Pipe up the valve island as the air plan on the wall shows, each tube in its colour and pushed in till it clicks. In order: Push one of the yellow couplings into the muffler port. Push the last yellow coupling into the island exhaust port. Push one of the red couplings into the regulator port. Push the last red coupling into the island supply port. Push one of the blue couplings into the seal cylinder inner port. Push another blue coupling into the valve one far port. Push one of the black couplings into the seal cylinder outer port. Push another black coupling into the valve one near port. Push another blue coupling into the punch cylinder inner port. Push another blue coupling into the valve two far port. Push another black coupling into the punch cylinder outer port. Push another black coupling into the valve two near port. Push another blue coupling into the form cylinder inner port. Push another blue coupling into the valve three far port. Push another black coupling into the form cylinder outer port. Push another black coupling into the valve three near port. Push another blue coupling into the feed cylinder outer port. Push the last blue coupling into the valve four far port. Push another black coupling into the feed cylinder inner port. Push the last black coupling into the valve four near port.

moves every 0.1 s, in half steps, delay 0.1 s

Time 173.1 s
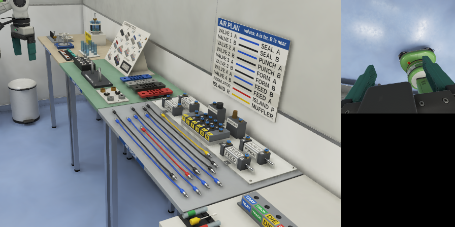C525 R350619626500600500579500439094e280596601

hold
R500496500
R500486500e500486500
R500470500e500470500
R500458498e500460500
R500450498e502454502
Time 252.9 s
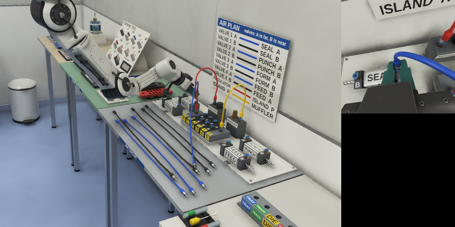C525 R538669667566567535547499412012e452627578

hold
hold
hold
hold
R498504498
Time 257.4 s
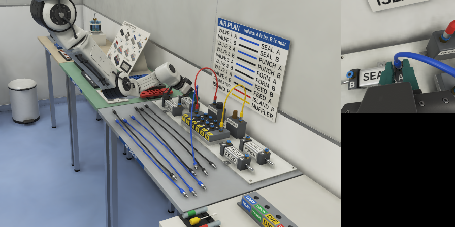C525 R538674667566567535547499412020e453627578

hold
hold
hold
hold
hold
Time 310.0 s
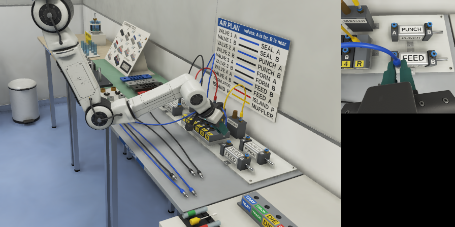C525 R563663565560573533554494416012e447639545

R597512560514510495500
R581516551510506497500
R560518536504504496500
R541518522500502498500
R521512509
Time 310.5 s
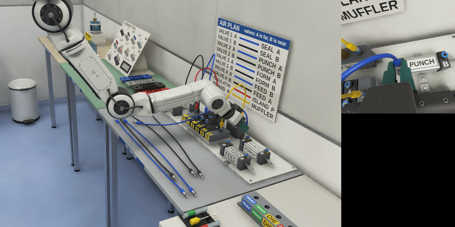C525 R584668579565567536548501412012e462630550

R506504502500500500500
hold
hold
hold
R502504500
R504510500
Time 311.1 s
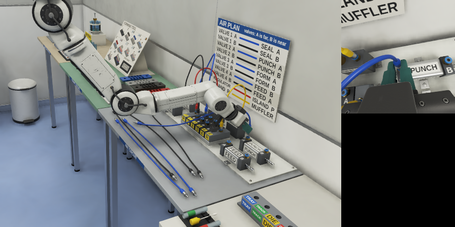C525 R585669580565567536548501412012e463630550

R502510500
R500508500
R498508500
R498510500
R500510500
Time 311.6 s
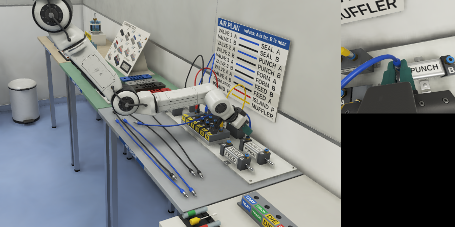C525 R586672580565567536548501412012e463630550

R500508500
R500508500500500502500
hold
hold
hold
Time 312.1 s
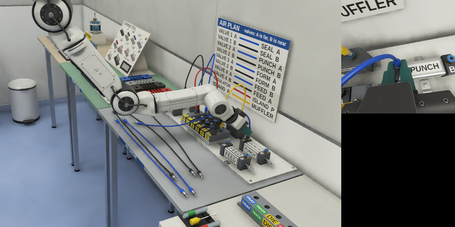C525 R586672579565567536548501412012e463630550

hold
R498514498
R498520498498500504500
R496524498
R496528498496500506500
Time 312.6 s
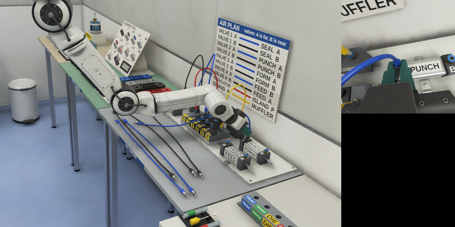C525 R586673579565567536548501412012e463629550

R496532498
R494536498
R494540498498502508500
R494542498495502510500
R494546498
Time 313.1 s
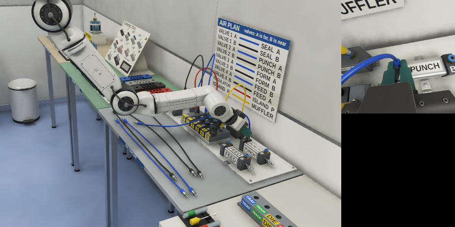C525 R586673579566566536547501412012e463629550

R492548498495500510500
hold
R494542498
R496530498496500508500
R498516498498500504500
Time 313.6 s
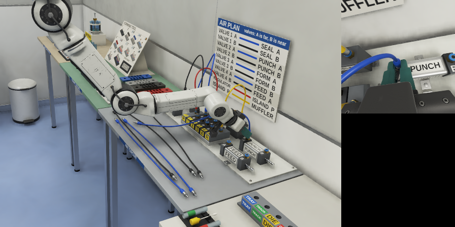C525 R586674579565567536548501412012e463629550

R498508500500500502500
R500500500
R502498500500502502500
R502496500
R502496500500500500500
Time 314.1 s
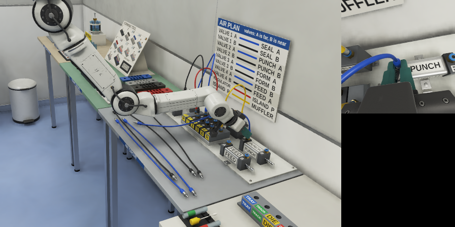C525 R586674579565567536547501412012e463630550

hold
hold
hold
hold
hold
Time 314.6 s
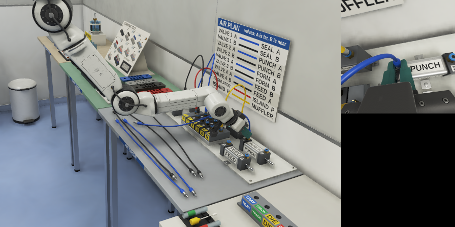C525 R586674579565567536547501412012e463629550

R500498500500500498510
R500498500500500498508
hold
R500500500
hold
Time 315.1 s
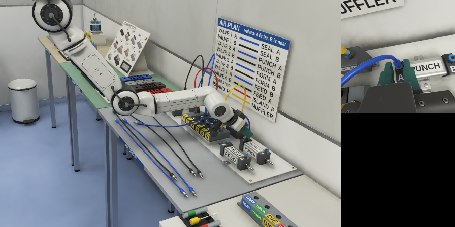C525 R586674580566567536548500412022e463630550

hold
hold
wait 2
R483488491
R461476480500500502500
R434468466502502504500
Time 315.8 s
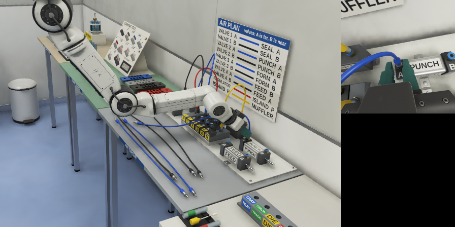C525 R582672578565567536547501412020e459632549

R414464461504504506500
R396466460505506510500
R386468465505508514500
R379476479507510518500
R376480497509512523500
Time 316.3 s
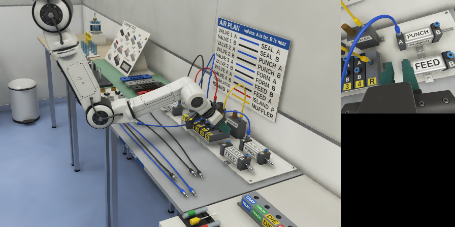C525 R555663569560572535541509409020e438643545

R375486519510514531500
R377490539510516537500
R382498555510518541500
R388504567509518545500
R393510576509518547500
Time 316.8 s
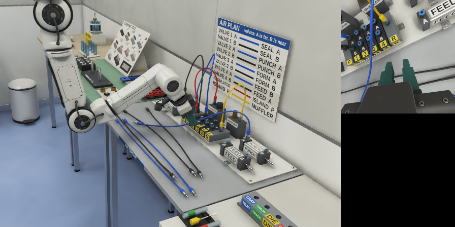C525 R523661579540585534521527406020e424646544

R399516580509518549500
R407520583507518551500
R413522581505518550500
R417526579505518550500
R421528575505518550500
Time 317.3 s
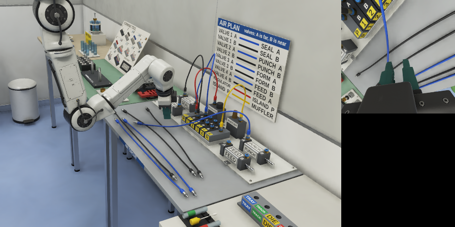C525 R499667600506593535490536407020e424646548

R428528572503516548500
R432530568503516548500
R438530562503516550500
R445530555501516548500
R455526543499514544500
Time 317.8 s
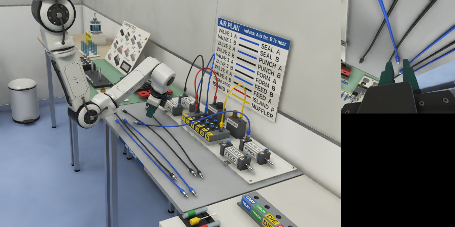C525 R481675617471588539462526411020e428644552

R468522534500510536500
R481516523500508528500
R489510513501506520500
R496504506
R498502500500502502500
